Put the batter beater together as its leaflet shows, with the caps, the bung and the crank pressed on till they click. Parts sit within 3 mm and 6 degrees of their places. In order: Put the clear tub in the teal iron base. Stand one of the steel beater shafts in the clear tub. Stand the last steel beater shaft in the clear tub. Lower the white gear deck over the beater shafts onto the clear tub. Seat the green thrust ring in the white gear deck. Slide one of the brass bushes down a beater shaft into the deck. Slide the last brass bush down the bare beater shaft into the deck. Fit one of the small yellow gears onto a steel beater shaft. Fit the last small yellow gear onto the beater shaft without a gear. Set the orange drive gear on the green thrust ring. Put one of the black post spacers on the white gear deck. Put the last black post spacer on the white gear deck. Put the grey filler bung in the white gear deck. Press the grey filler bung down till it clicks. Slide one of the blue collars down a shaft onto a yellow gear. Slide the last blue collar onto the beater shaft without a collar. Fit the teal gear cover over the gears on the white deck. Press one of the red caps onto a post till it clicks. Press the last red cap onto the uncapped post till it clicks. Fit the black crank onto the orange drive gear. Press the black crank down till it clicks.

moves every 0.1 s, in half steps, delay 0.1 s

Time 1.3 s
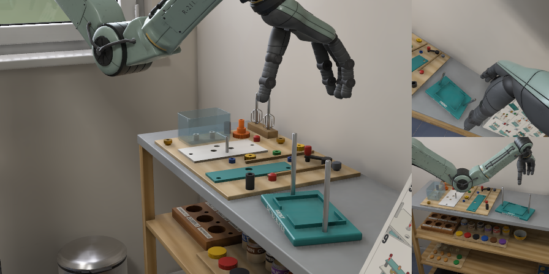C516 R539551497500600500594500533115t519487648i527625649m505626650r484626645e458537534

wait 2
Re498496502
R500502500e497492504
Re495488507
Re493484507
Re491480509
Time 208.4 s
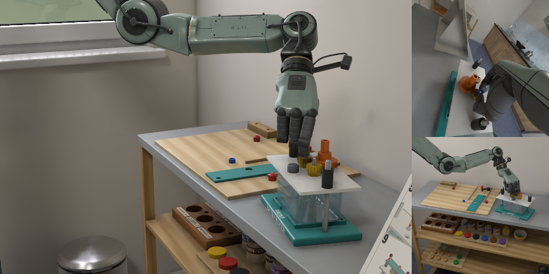C516 R545589518499600495480494402004t522539628i524569630m508554576r487551568e464527573

R500506500
hold
hold
Rt500502499i500498499
Rt499500500i500499500
Rt500499500i500501500
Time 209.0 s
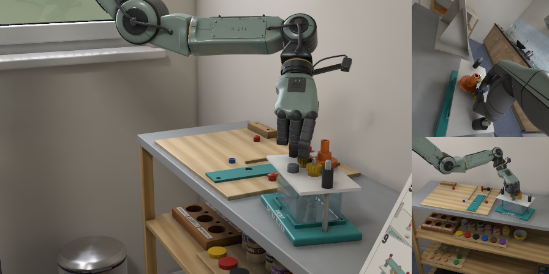C516 R545589518499600495480494402004t522539628i524569630m508554576r487551568e464527573

hold
Rt501499500i500502500
Rt501498500
Rt500495501i499505500
Rt500495500i499505500
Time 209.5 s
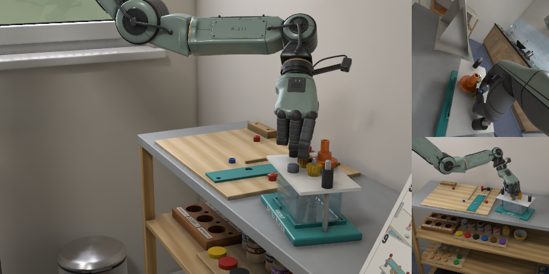C516 R545589518499600495480494402008t522536628i524572630m508554576r487551568e464527573

Rt500495500
Ri500501500
R500496502i500499500
R500486502t500502500i500501500m500499506r500498505
R499472504500498500500t500503501i500503500m500498514r500497512
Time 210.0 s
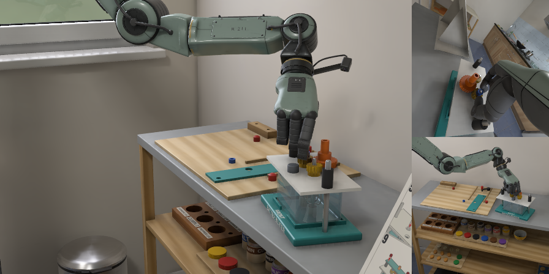C516 R545588519499600495480494402014t522532628i524576630m508554577r487551569e464527573

R497458508500494500500
R492456517500486500500m500500507
R489464528500478500500
R484478536500472500500
R483486542500466500500
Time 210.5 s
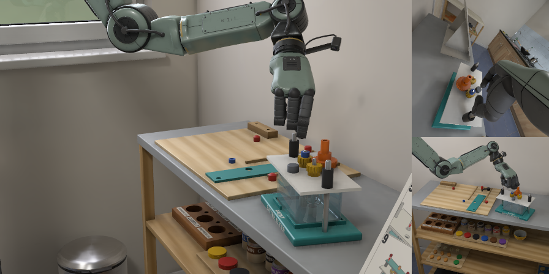C516 R542578524500600494495494400013t522534629i524579630m508552589r487548580e456533577

R481496545500464502500
R481502545500464502500
R481506545500462500500
R481508545500462500500
R481510545502464500500
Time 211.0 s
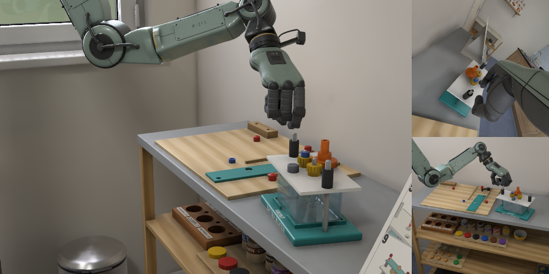C516 R537579537501600494531494405012t522534629i524579630m508552589r487548580e440542582

R481514545502464500500
R481516545500464500500
R481516545500464500500
R481518545502464500500
R481520545502464500500
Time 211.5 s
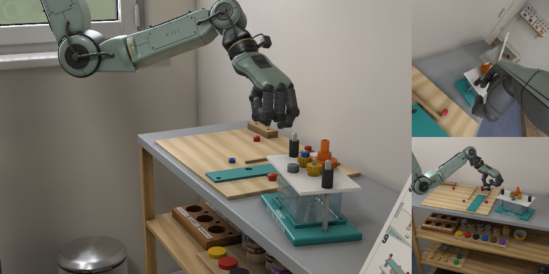C516 R532583549503600495561494421012t522534629i524579630m508552589r487548580e425547585

R481520545502464498500
R483520544502464498500
R483522544502462500500
R481522545500462500500
R481524545500464500500
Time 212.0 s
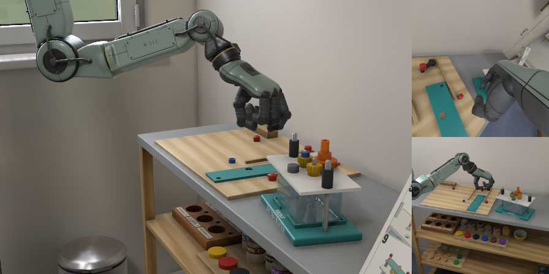C516 R527588562505600496585494448012t522534629i524579630m508552589r487548580e413550587

R481524545502464500500
R481524545502464500500
R481526543502464500500
R481528545502464500500
R481528545502464500500
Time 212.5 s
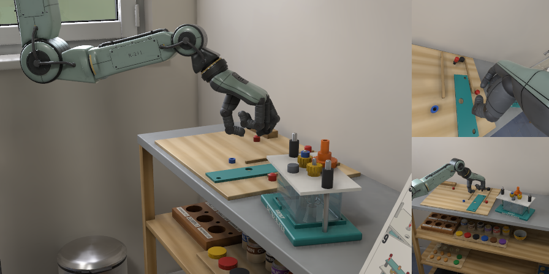C516 R522596574505600498598494480012t522534629i524579630m508552589r487548580e404550588

R483528544502462500500
R481530543502462500500
R483530542502464500500
R483532542502466500500
R485530540502468500500
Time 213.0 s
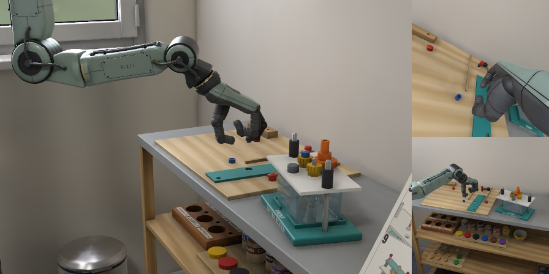C516 R518604587506600500599494515012t522534629i524579630m508552589r487548580e400550589

R486528534500472502500
R489522524500480502500
R494518515502488500500
R497512506502494500500
hold
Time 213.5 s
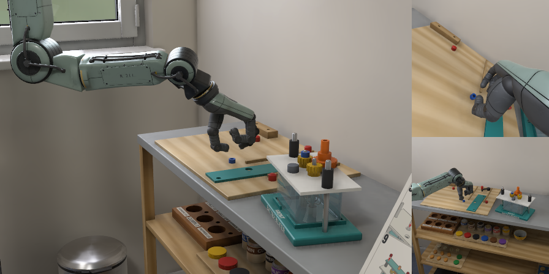C516 R515609593505600501595494531012t522534629i524579630m508552589r487548580e400550589

hold
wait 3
R500506502
R498516502
R498526500
R500532500
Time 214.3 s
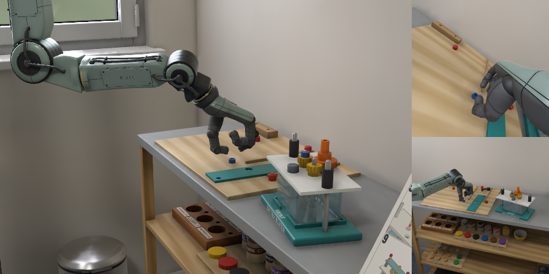C516 R515612593505600502595495531012t522534629i524579630m508552589r487548580e400550589

R500528500
R500518500
R500510500
hold
hold
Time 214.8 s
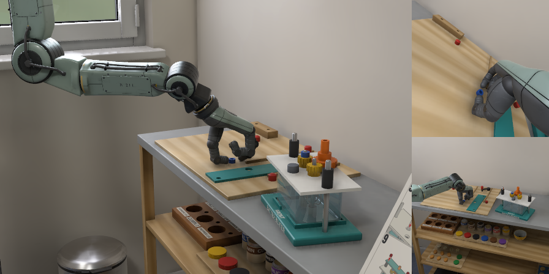C516 R515617593505600502595494531012t522534629i524579630m508552589r487548580e400550589

Rt500501500i500498500
Rt500505500i500495500
hold
Rt500504500i500495500
Ri501495500
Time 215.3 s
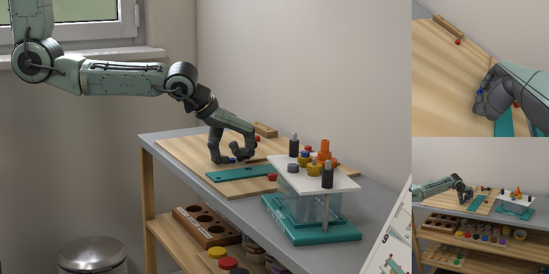C516 R515617593505600502595495531006t522538629i524574631m508552589r487548580e400550589

Ri501495500
Rt500499500i500499500
Rt500500499i500499499r500500499
Rt500502498i500497498m500500496r500500497
Rr500500496
Rt501504499i501496499m500500496
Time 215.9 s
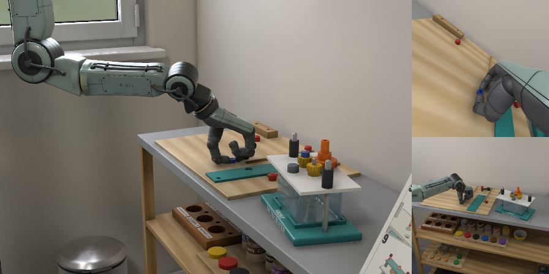C516 R515617593505600502595495531004t522538627i524570630m508553586r487548577e400550589

Rm500500496r500500497
Rm500500496r500500497
Rt500504499i500496498m500500496r500500497
Rm500500496r500501497
R500498500m500500496r500501497
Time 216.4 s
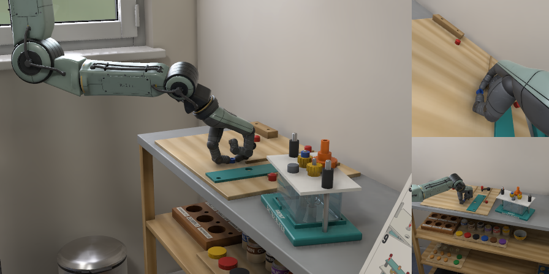C516 R515617593505600502595494531003t522539628i524570630m508553581r487548573e400550589

R500490498
R503482494m500501497r500501497
R509470479500502500500
R515458462500506500500
R523450441500508500500r500502499
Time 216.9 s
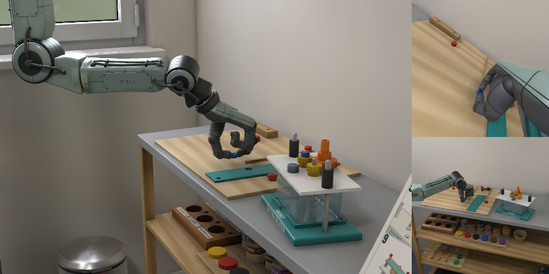C516 R517611588505600502595494529004t522539628i524570630m508554576r487550568e402550589

R529444428500510500500
R534440419500510500500
R534442415500510502500
R534444413498512502500
R536446413498512500500
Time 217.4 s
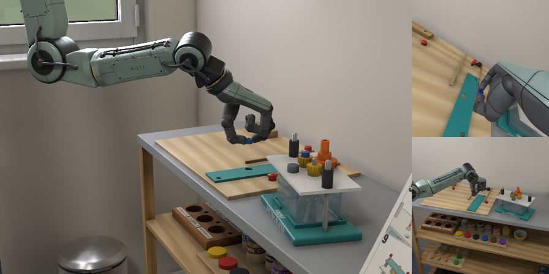C516 R525595566505600502598494520004t522539628i524570630m508554576r487552568e413549584

R536446413498512500500
R535448411498512500500
R535452409500512500500
R535454409500512500500
R537456407498512500500
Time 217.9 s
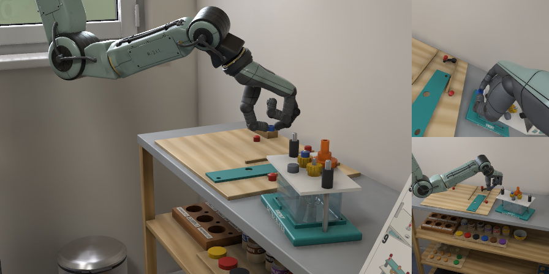C516 R535581541506600501599494509004t522539628i524570630m508554576r487552568e429545573

R537460407498514500500
R537466405498514500500
R537474405498512500500
R535488411500512500500
R533504421500512500500
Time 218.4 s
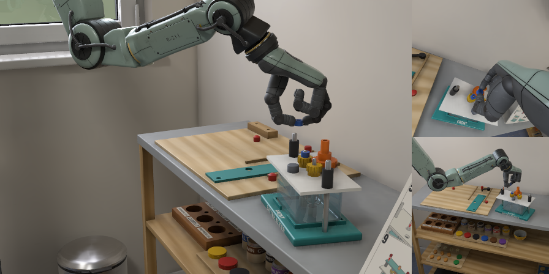C516 R545574515505600501600495497004t522539628i524570630m508554576r487552568e443536559

R523522441498508498500
R514536464498504498500
R506534483498504498500
R501526496
R500514502
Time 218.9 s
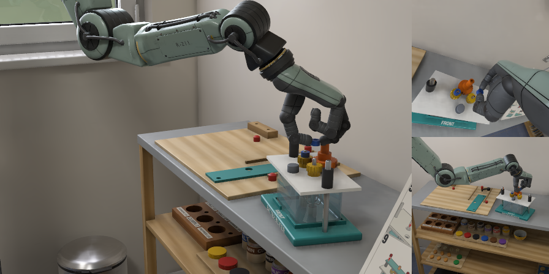C516 R549581505505600500600495492004t522539628i524570630m508554576r487552568e447532554

hold
hold
hold
hold
R500502500
R500508500
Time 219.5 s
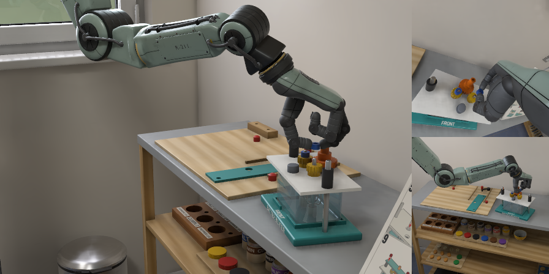C516 R549582506505600500600495492004t522539628i524570630m508554576r487552568e447533555

R500510500
R500510500
R500510500
R498510500
R500508500
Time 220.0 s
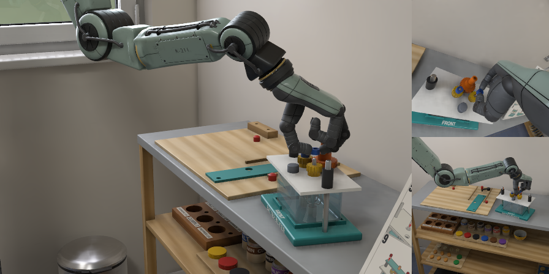C516 R549584505505600500600495492004t522539628i524570630m508554576r487552568e446533555

R500508500
R500506500
R500506500
R500506500
R500506502
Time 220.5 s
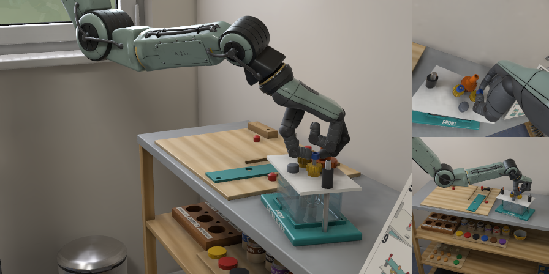C516 R549586505505600500600495492004t522539628i524570630m508554576r487552568e447533555

R500506502
R500506500
R500508500
R500508500
R500508500
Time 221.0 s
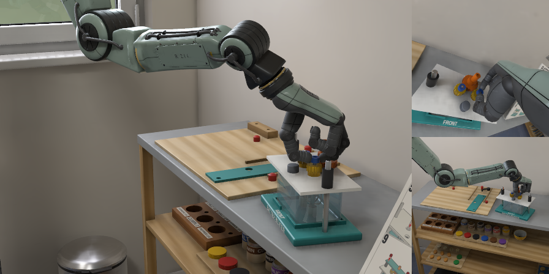C516 R549588505505600500600495492004t522539628i524570630m508554576r487552568e447533555

R500508500
R500506502
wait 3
Rt501502500i501498500
Rt500500501i500499500
Rt500499500i500501500
hold
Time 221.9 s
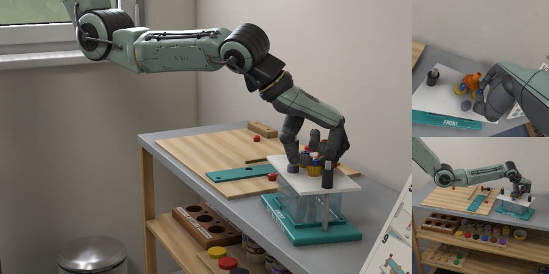C516 R549589506506600500600494492005t522538628i524570630m508554576r487552568e447533555

Rt500499500i500501500
Rt500498500i500502500
R498502500t500495500i499504500
Rt500495500i499505500
hold
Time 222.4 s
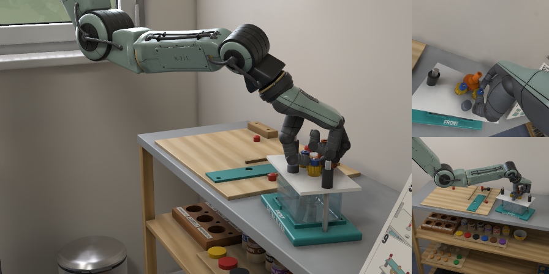C516 R549589506506600500600494492011t522534627i524574630m508554576r487552568e446533555

Rt500498501i500501500
R500496500i500499500
R500486500t500499500
R500470504t500501500i500501500m500499503r500499502
R499452510t500502500m500499507r500497507
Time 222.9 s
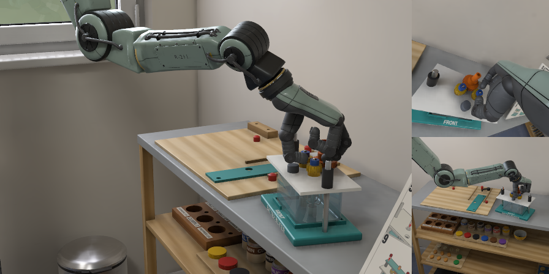C516 R549587506505600500600495492013t522532628i524575630m508554576r487552568e446533555

R495448527500498498500t500498501i499507500m500500507r500497508
R490456548500496496500t500493501i499509501m500500507r500498508
R484474570500496496500t500490501i499511500m500500507
R481492591501496496500t499489505i498511504r500500503
R478508603501496494500t497489511i497511510m500500503r500500502
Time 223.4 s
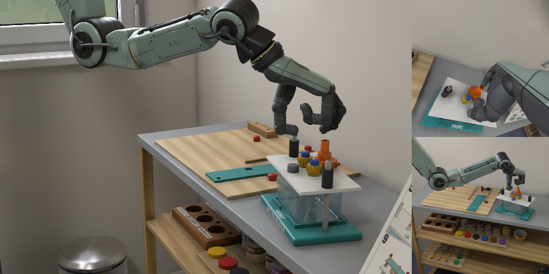C516 R546577521509600499599491494028t522524630i522588631m508553588r487548578e439539564

R479520605499496494500t496490515i497510514
R478530603501496494500t499491514i499508514m500500501
R478538601501496494500
R478542599501496494500
R480544599501494494500
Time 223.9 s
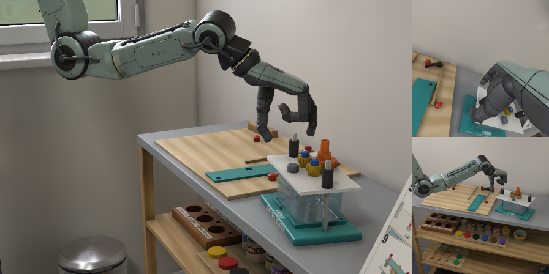C516 R541584547515599499599485497047t519511648i520601649m508553590r487548580e427546577

R479548595501494494500
R481550591501496492500
R482550583501498494500
R484544566501498496500
R489534546501496496500
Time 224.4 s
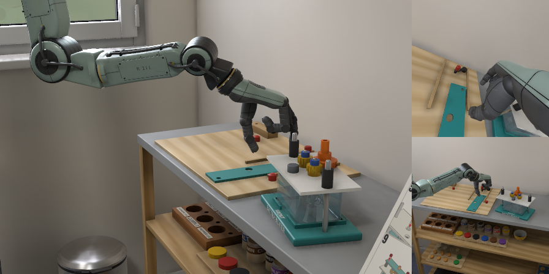C516 R536598573520598500598480501047t520511648i520601650m508553590r487548580e410550587

R495524527
R498516514
hold
R500500500
hold
hold
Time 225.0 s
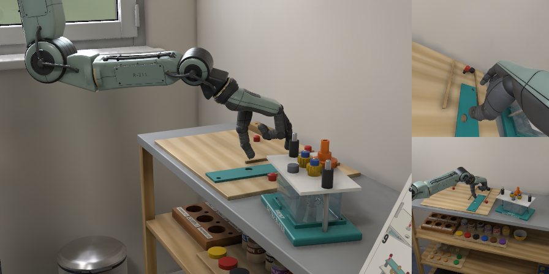C516 R535602577522598501598478502047t520511648i520601650m508553590r487548580e409550587

hold
R500506500
R500514500
R500524500
R500530498
R500526498
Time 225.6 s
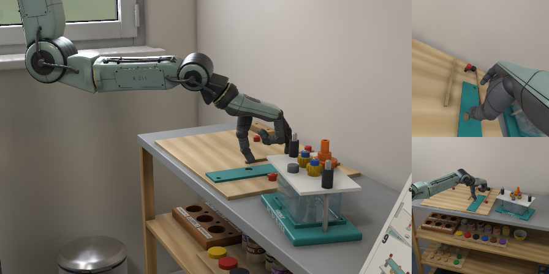C516 R535606577522598501598478502047t520511648i520601650m508553590r487548580e409550587

R498518500
R492508499
R482506498
R467506496
R455502491
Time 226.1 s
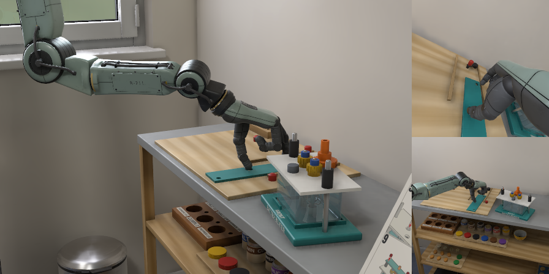C516 R531609576522598501598478502044t520514648i520601650m508553590r487548580e406550588

R438502483t500497500
R429502478t499495500
R433504480t499493501
R445502483t499492500
R464502486t499493500
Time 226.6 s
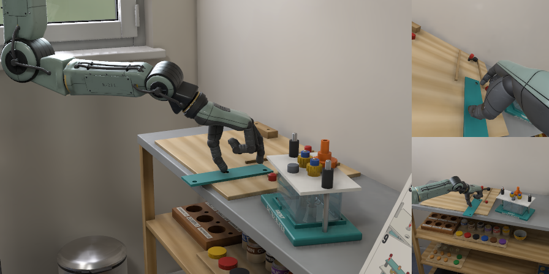C516 R515608571522598501597478502045t520513649i520601650m508553590r487548580e392550592

R479504491t499494500
R489502495
Rt499497500
Rt500499500
hold
Rt500500499
Rt500501499
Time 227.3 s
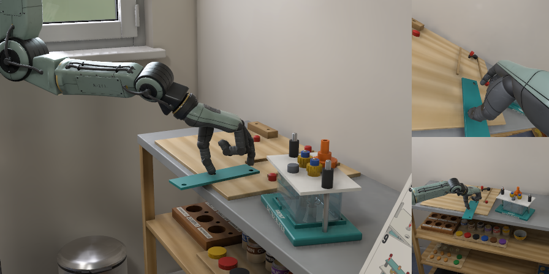C516 R512609570522598501598478502049t519509648i520601650m508553590r487548580e390550593

hold
R500490500t500502501
R500482500t500502501
R500484498500506500500
R498488498500512502500t500501499i499499497
R496492499500518504500t500504493i500495491
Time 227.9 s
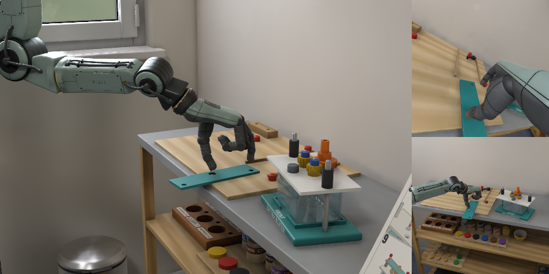C516 R512606569521598500598479498046t519511648i520600649m508553590r487548580e389550593

R494494497500524504500t501508485i501493486
R493496495500532504500t502510482i502492485
R493498495501536506500t502509487i502492490
R493498493501536506500i501496495
R493500493501538506500t501504498i501497499
